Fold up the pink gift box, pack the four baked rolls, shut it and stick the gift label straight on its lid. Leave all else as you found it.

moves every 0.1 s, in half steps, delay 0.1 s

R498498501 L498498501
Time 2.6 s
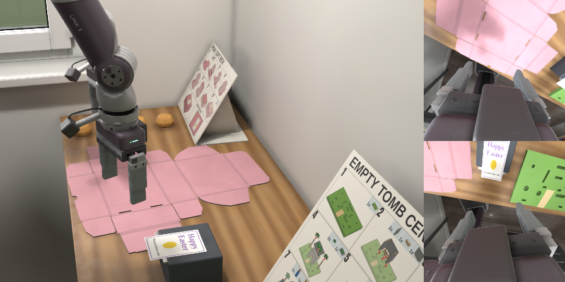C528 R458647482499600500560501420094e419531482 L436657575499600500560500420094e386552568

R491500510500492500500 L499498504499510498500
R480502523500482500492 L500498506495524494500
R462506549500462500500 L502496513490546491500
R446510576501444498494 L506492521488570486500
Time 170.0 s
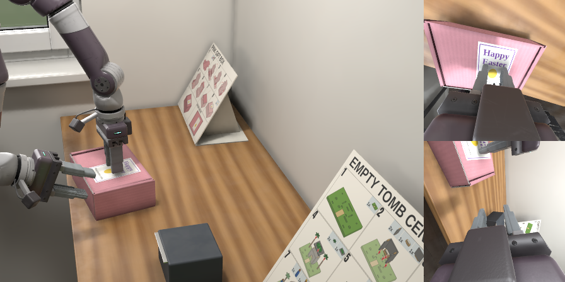C528 R433671524581543539539410519040e392577502 L439686567501600500545500411029e396573576

L476510489
R500498500499500502500 L490512497
L499510502
R499498502 L498500501
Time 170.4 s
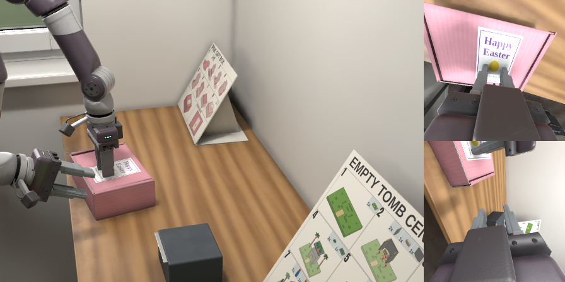C528 R432671524581544539539410519040e392577502 L434687565501600500545500411030e395572574

L494490498
L481486492
L465490483
L461500482
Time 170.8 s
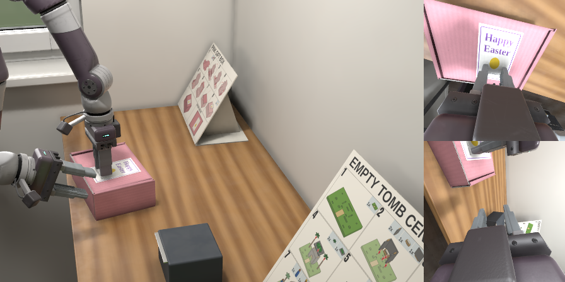C528 R433671525581544539540410519040e392577502 L433686564501600500545500411029e394571573

L476510491
L492512498
L498512499
L500500500
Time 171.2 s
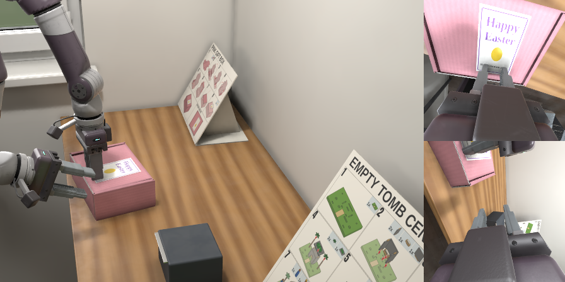C528 R432671524581544539540410519040e392577502 L428687562501600500545500411030e393570571

L499490502
L501468502500502500505
L505440504
L517420511500500500523
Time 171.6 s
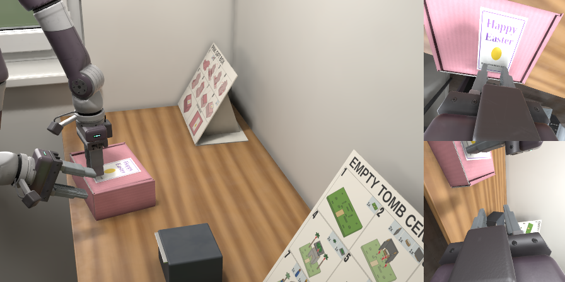C528 R433671524581544539540410519040e392577502 L428684562501600500544500410035e392568572

L532410520
L544410526499500502518
L550410528
L543422523500500500508
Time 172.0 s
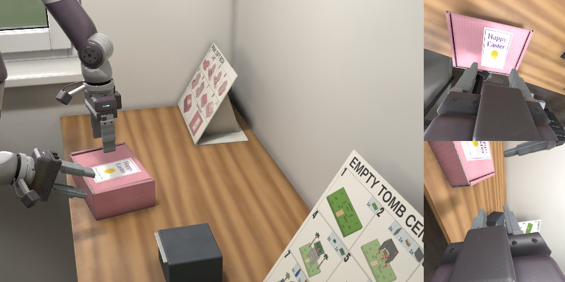C528 R432671524581544539540410519040e392577502 L436666566500600500544500410072e389558575

L528444517
L516468511
hold
L499496502
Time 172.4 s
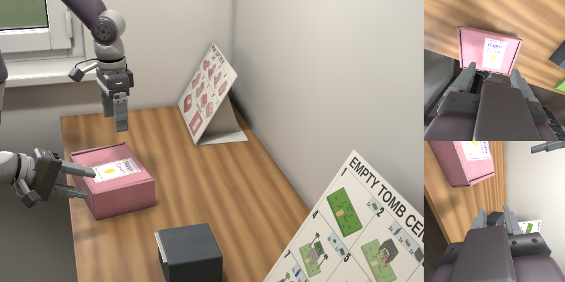C528 R432671524581544539540410519040e392577502 L442656569501600500544499410080e388554579

hold
hold
hold
hold
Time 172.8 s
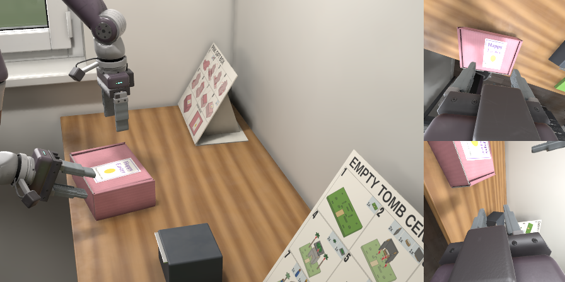C528 R433671524581544539540410519040e392577502 L442655569500600500544500410080e388554579

hold
hold
hold
hold
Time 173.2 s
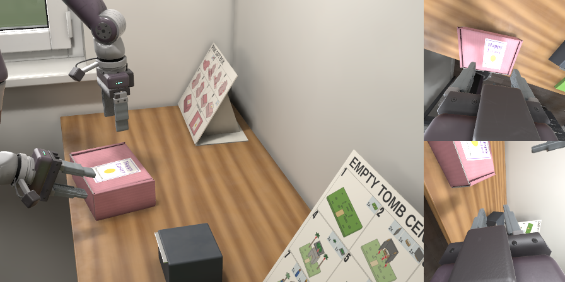C528 R432671524581544539540410519040e392577502 L442655569500600500544500410080e388554579

done
